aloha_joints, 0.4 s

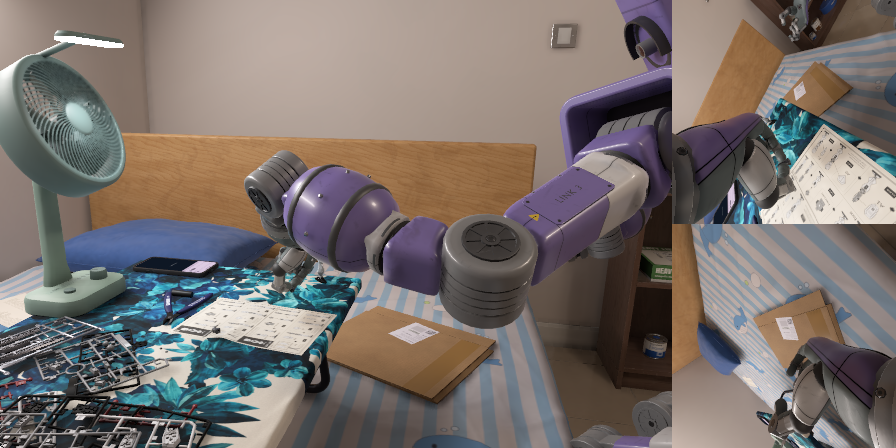R joints 117 33 -123 130 -24 -60 -88, 483 52 246, 63 73 25, 29 7 -95, 23, tips 17 21 107, 17 73 108, 6 43 74, -10 40 66. L joints 23 66 37 86 -84 80 96, 457 543 257, 29 20 -94, -50 86 3, 0, tips 18 -36 106, 19 -54 108, 6 -45 65, -10 -42 58. Torso joints 189. Camera -267 903 563, 82 -51 -24, -53 -85 1
[0.404, 1.158, 0.650, 1.498, -1.460, 1.397, 1.671, 0.00, 0.018, -0.036, 0.106, 0.019, -0.054, 0.108, 0.006, -0.045, 0.065, -0.010, -0.042, 0.058, 2.042, 0.583, -2.155, 2.277, -0.411, -1.048, -1.529, 0.24, 0.017, 0.021, 0.107, 0.017, 0.073, 0.108, 0.006, 0.043, 0.074, -0.010, 0.040, 0.066, 0.189]

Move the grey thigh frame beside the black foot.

[0.293, 0.753, 0.798, 2.032, -1.886, 1.052, 1.673, 0.00, 0.018, -0.039, 0.105, 0.020, -0.051, 0.106, 0.006, -0.045, 0.065, -0.010, -0.041, 0.058, 2.043, 0.583, -2.155, 2.278, -0.410, -1.049, -1.530, 0.24, 0.017, 0.021, 0.107, 0.017, 0.073, 0.108, 0.006, 0.043, 0.074, -0.010, 0.040, 0.065, 0.189]
